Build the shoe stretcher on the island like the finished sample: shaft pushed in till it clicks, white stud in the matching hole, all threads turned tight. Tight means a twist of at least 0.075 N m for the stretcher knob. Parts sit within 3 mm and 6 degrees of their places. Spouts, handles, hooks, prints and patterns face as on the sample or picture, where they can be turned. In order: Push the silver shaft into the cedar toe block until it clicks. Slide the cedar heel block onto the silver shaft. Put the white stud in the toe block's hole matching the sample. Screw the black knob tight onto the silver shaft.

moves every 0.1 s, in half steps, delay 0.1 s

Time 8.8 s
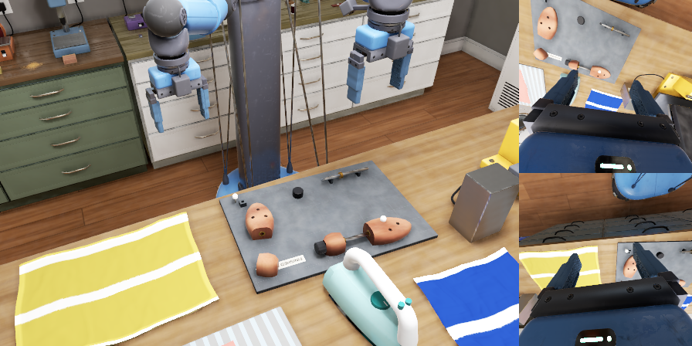C540 R455633451500600500588500548094e470593528 L553609438500600500588500548094e559574514

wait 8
B500498500
B498491500
B496483501
B495474501
B494467501
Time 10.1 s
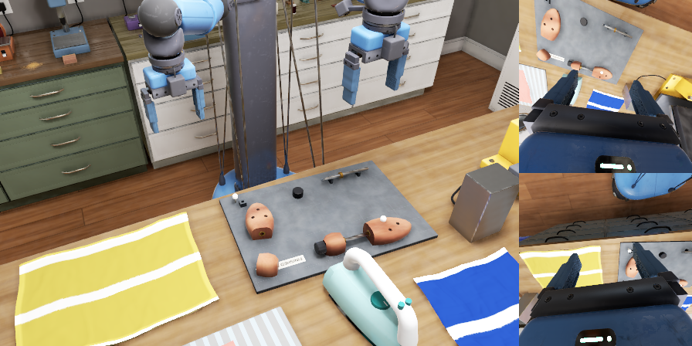C540 R452632450499600500588501548094e467593526 L551609437500600500587500548094e555574513

B492462501
B491458501
B491456501
B491455501
B491457501
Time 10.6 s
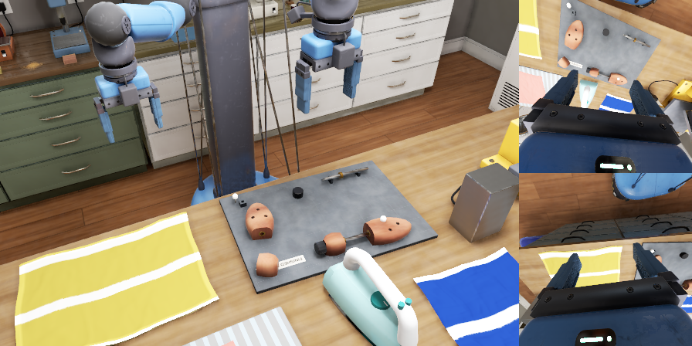C540 R428633442500600500587500549094e446593520 L527609430500600500587500549094e534574507

B492460501
B493464501
B494469501
B495475501
B496483501
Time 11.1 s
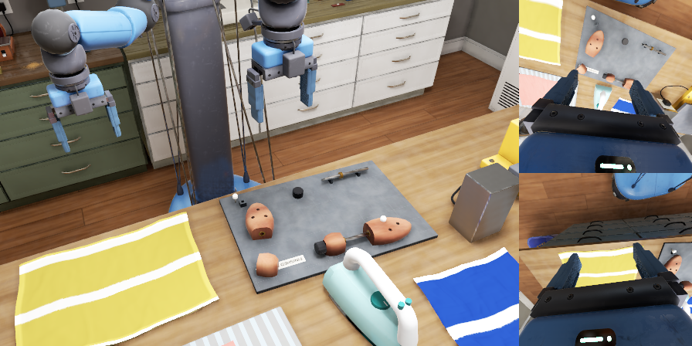C540 R409633436500600500587500549094e425593513 L508609424500600500587500549094e513574500

B498492500
hold
hold
hold
hold
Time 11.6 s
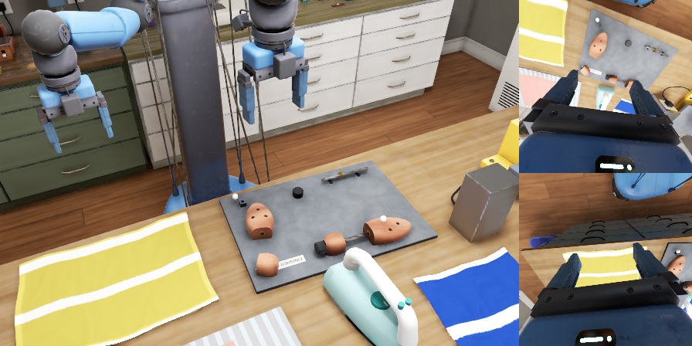C540 R406633435500600500587500549094e420593511 L505609423500600500587500549094e509574499

hold
B500500500
R498500500
hold
hold
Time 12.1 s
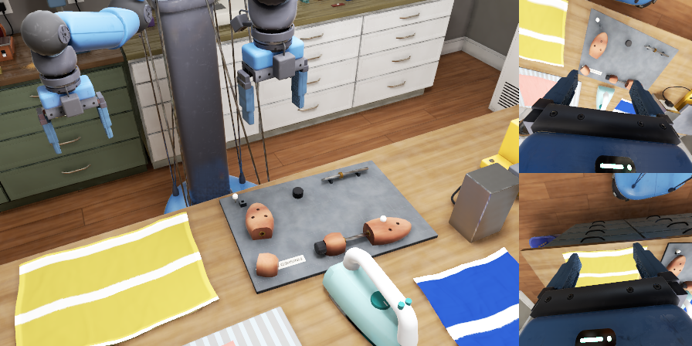C540 R405633435500600500587500549094e420593511 L504609423500600500587500549094e509574499

R502502500 L502502502
R500512500e500512500 L500512500e500512500
R498526500e500528500 L498526500e500528500
R498538500e500538500 L498538500e500538500
R500546500e500540502 L500546500e500542502
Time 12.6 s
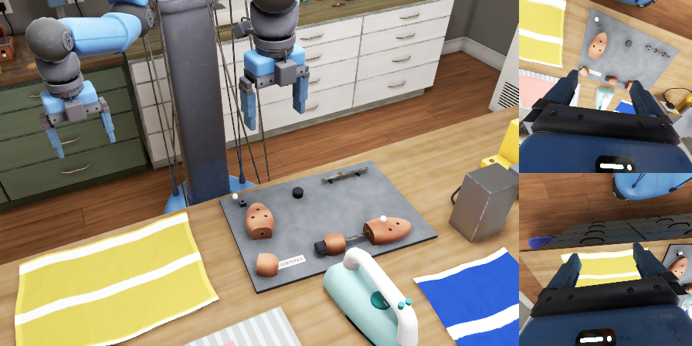C540 R406636435500600500587500549094e421596511 L505612423500600500587500549094e509577499

R502550500e500540502 L502550500e500542502
R502544500e500540502 L502544500e500540500
R500538500e500540500 L500538500e500540500
R498536500e500540500 L498536500e500540500
R498536500e500540500 L498536500e500540500
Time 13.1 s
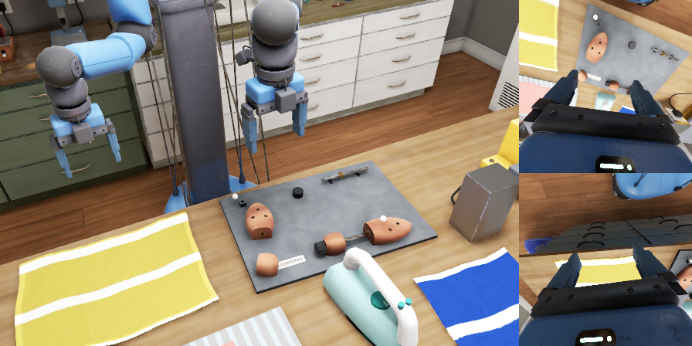C540 R406650435500600500587500549094e421608512 L505626423500600500587500549094e509588499

R500540500e500540500 L500540500e500540500
R500540500e500540500 L500538502e500540500
R500538502e500540500 L500538502e500540500
R500538502e500540500 L500540500e500540500
R500538500e500540500 L500540500e500540500
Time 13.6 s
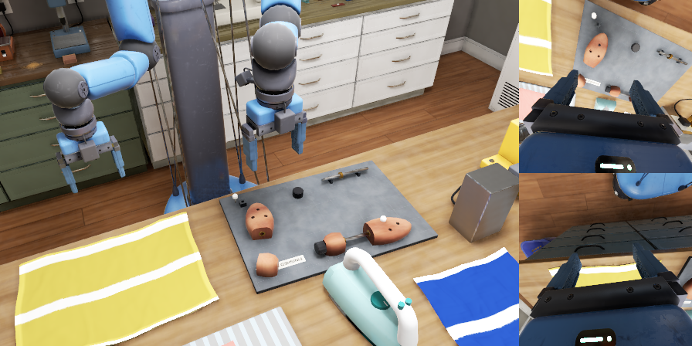C540 R406661435500600500587500549094e421619512 L504637423500600500587500549094e509600499

R500532500e500540498 L500530500e500538498
R500518500e500532496 L500518500e500530496
R500506500
hold
hold
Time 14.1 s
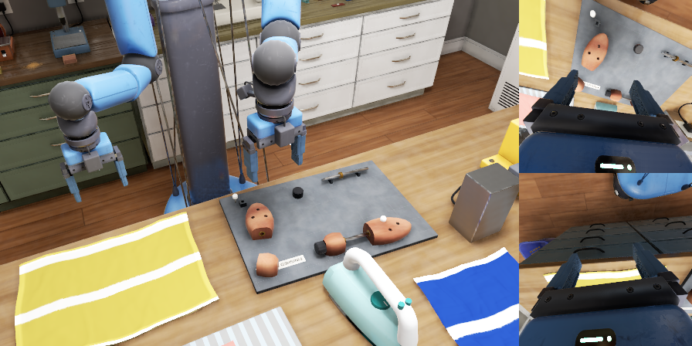C540 R406667435500600500587500549094e421628511 L504643423500600500587500549094e509608499

hold
hold
hold
hold
hold
hold
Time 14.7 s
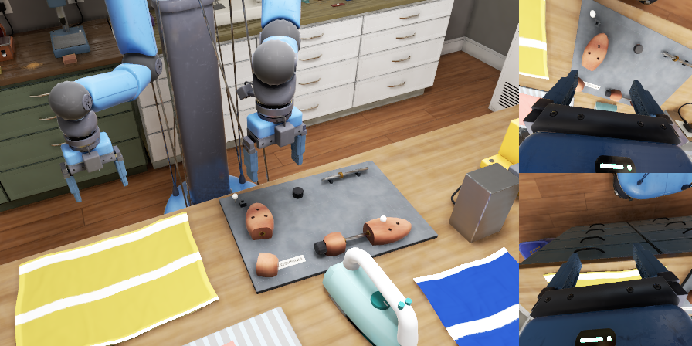C540 R406667435500600500587500549094e421627511 L504643423500600500587500549094e509608499

hold
hold
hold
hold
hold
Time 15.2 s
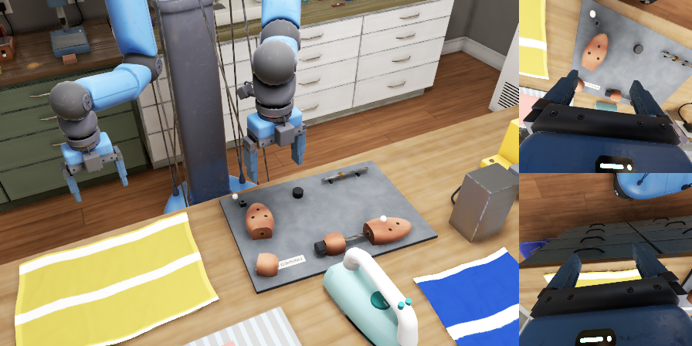C540 R406667435500600500587500549094e421627511 L504643423500600500587500549094e509608499

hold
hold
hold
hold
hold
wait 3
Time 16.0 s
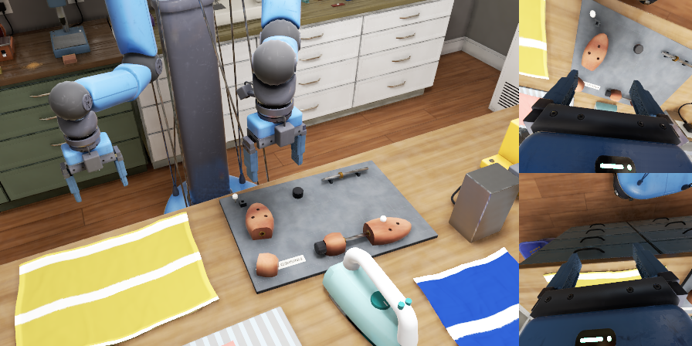C540 R406667435500600500587500549094e421627511 L504643423500600500587500549094e509608499

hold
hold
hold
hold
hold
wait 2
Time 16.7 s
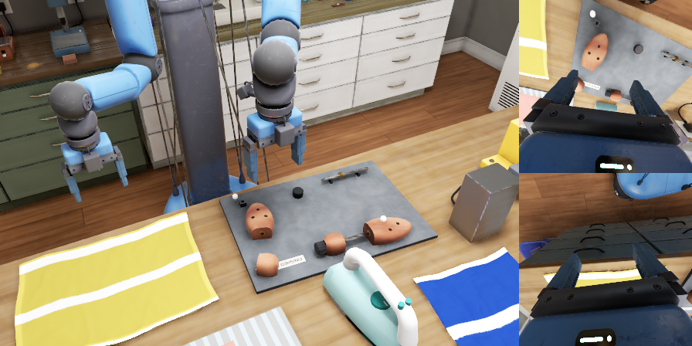C540 R406667435500600500587500549094e421627511 L504643423500600500587500549094e509608499

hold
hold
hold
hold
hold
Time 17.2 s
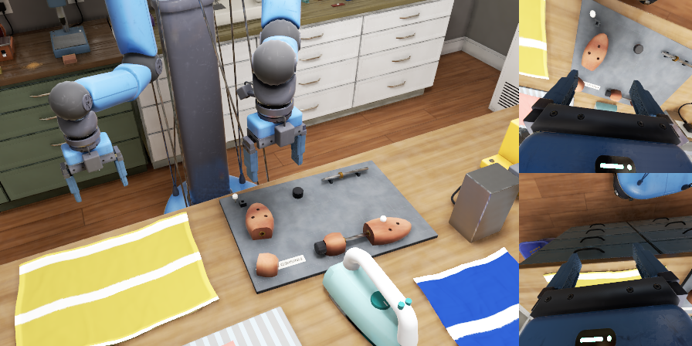C540 R406667435500600500587500549094e421627511 L504643423500600500587500549094e509608499

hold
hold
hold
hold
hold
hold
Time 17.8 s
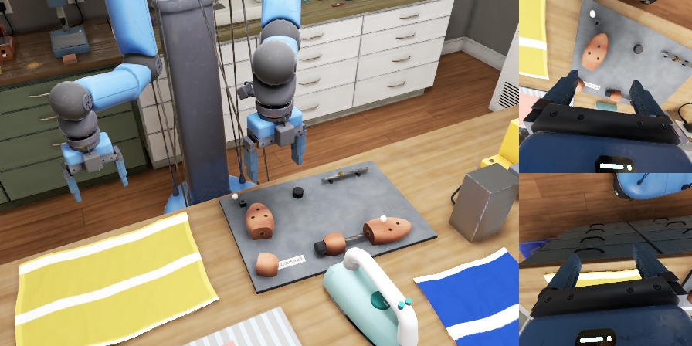C540 R406667435500600500587500549094e421627511 L504643423500600500587500549094e509608499

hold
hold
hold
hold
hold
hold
